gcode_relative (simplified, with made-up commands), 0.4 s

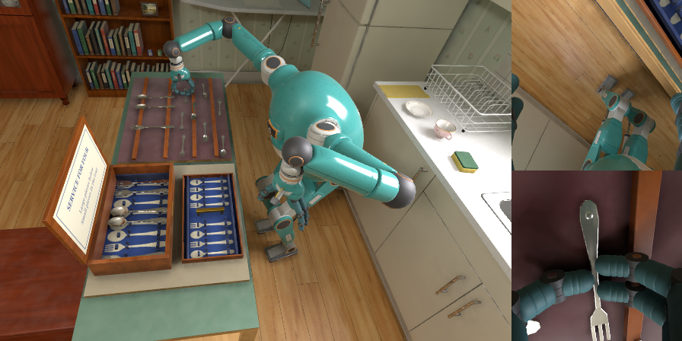R 446 -429 15, -19 4 -98, -97 16 19, 1, tips 0 -11 129, 12 7 131, -12 7 130. L 319 440 186, -1 0 -100, 57 -82 -1, 126, tips 0 75 145, 12 -74 147, -12 -74 147. Base. Camera 629 894 914, -29 -62 -73, -94 32 10

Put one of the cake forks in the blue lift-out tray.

T1 G91 G1 X-0.5 Y0.1 Z13.3 A0.0 B0.0 C0.0 S0.0
